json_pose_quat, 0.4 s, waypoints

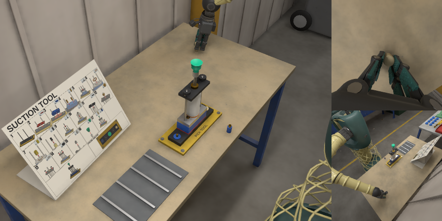R 816 -513 36, 15 7 -99, 42 -91 0, 22. Base. Camera 345 961 1058, 29 -66 -69, -91 -41 1
{"arm": {"position": [0.816, -0.513, 0.036], "rotation": [0.016, -0.974, -0.213, -0.079], "gripper": 0.022}, "base": [0.000, 0.000, 0.000]}

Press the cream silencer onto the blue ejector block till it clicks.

{"arm": {"position": [0.812, -0.502, 0.057], "rotation": [0.018, -0.971, -0.226, -0.078], "gripper": 0.000}}
